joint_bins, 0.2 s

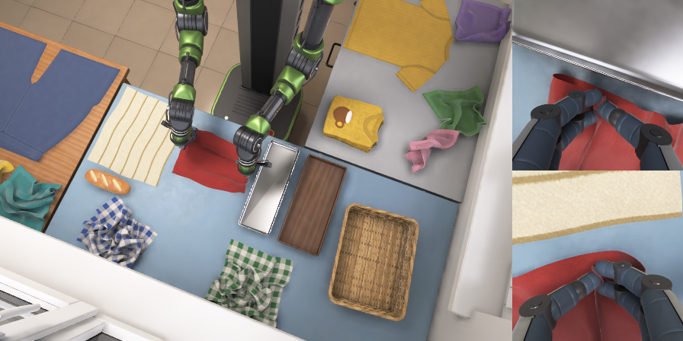R joints -17 1 96 -13 -72 -156, 475 -113 23, -21 0 -98, -97 11 21, 0, tips 0 -5 142, 12 6 145, -12 5 144. L joints -12 2 94 -13 -72 -156, 492 149 24, -21 0 -98, 96 20 -21, 0, tips 0 7 146, 12 -4 148, -12 -4 147. Torso joints 655. Base. Camera 784 273 1268, -22 -7 -97, -36 93 1

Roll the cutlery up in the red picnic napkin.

128 130 125 129 126 128 0 128 128 128 128 128 128 128 128 128 128 130 125 128 126 129 0 128 128 128 128 128 128 128 128 128 128 128 128 128
